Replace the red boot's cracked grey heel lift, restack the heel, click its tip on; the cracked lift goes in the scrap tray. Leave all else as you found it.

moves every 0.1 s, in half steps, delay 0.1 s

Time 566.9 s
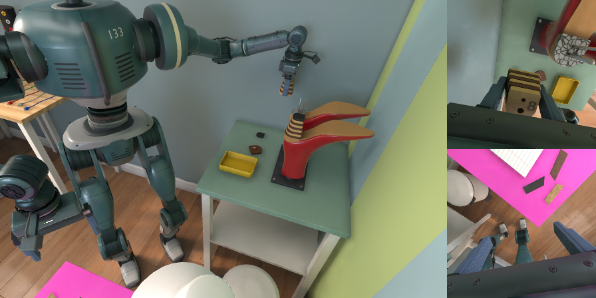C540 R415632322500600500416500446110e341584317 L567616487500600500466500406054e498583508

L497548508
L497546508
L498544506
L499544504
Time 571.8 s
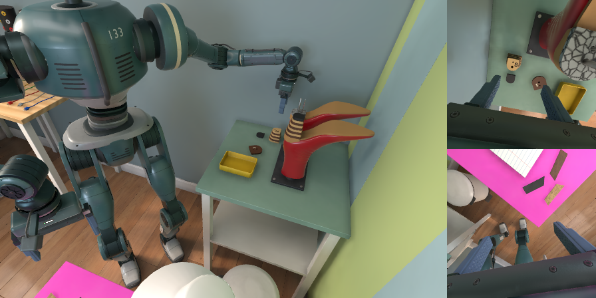C540 R415632322500600500416500446110e341585317 L566629481500600500466500406073e496589506

L499398457e536452502
L503404455e542446497
L516418452e549454484
L534440448e555458473
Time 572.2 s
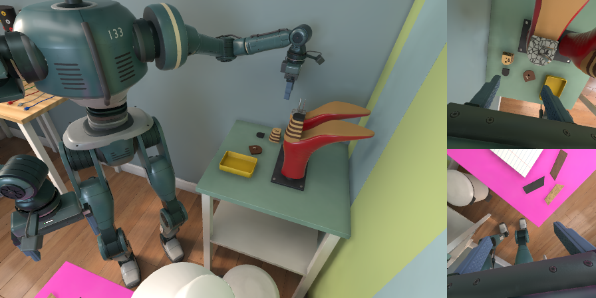C540 R415632322500600499416500446110e341585317 L566608472500600500466500406073e503580506

L551476448
L553514455
L537552473
L517576490
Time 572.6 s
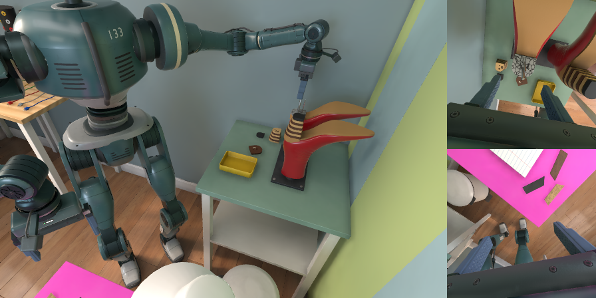C540 R415632322500600500416500446110e341585317 L576606462500600500466500406073e514572500

L503588500
L500580500
L500560500
L500534500
